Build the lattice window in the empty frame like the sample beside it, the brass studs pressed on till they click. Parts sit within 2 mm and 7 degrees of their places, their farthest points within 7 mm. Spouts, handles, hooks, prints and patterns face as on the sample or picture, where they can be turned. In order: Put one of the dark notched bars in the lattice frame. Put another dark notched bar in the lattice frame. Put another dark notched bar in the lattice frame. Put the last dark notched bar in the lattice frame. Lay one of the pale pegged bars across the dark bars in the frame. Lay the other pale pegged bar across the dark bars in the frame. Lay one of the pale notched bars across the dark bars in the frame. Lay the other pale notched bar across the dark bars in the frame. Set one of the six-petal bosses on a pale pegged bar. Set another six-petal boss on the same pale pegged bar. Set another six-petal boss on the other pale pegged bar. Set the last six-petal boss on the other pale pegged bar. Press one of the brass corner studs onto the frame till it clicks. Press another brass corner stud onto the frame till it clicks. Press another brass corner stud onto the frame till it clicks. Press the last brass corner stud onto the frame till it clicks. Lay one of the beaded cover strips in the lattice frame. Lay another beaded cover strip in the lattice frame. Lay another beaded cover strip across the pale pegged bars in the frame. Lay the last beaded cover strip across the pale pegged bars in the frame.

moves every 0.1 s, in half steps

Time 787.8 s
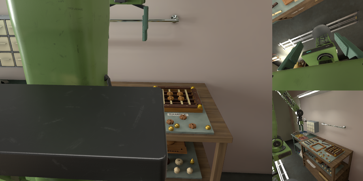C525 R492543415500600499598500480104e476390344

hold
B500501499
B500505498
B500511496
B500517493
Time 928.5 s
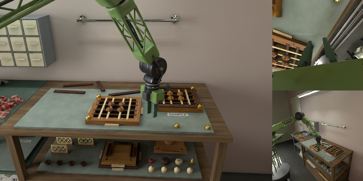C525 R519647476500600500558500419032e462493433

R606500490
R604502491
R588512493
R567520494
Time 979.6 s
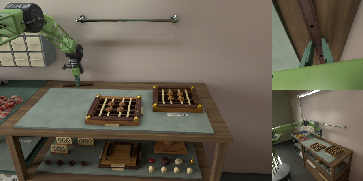C525 R401665602500600500487500599024e378539508

R501460498
R511436490
R526426477500502500500
R549436457499504502500
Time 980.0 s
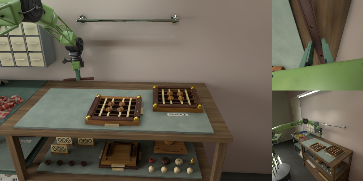C525 R405652599500600501488499599024e380527505

R569454442499506502500
R581478432500506500500
R584492429498506499500
R583498426498506499500
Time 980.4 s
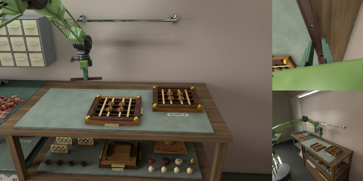C525 R422647584500600500492500600024e391514499

R585500427500508500500
R585500427500508500500
R584500429498506499500
R585500427498506499500
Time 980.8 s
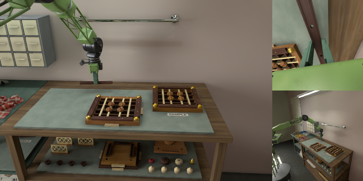C525 R440648569500600500497500600024e403507491

R585500427500506500500
R585498427500506500500
R584500429500508500500
R583498426500508500500
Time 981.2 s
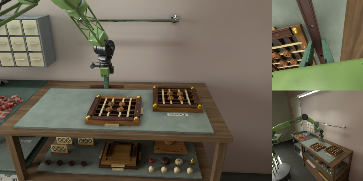C525 R458647553500600501503499600024e416502483

R582502428498506499500
R574504437498506499500
R559508450
R538516467500502500500
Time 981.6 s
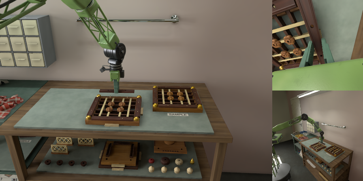C525 R473649540500600500506500600024e428501475

R518524484
R507520494
hold
hold
